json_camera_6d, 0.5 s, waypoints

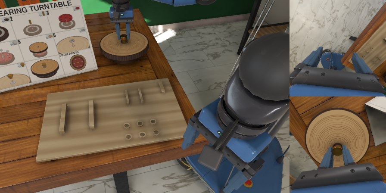R -93 -269 972, 1 71 71, -100 4 -3, 31. L 119 121 405, -12 69 71, -62 -62 49, 94. Base. Camera 584, -1 -71 -70
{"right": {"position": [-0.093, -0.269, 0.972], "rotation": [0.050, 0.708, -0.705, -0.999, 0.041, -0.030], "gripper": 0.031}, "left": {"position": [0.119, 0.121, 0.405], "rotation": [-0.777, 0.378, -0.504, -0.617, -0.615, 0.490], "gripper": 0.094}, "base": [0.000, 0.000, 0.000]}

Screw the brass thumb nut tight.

{"right": {"position": [-0.093, -0.269, 0.971], "rotation": [0.030, 0.708, -0.705, -1.000, 0.027, -0.016], "gripper": 0.044}, "left": {"position": [0.118, 0.121, 0.406], "rotation": [-0.777, 0.379, -0.503, -0.617, -0.615, 0.491], "gripper": 0.094}, "base": [0.000, 0.000, 0.000]}
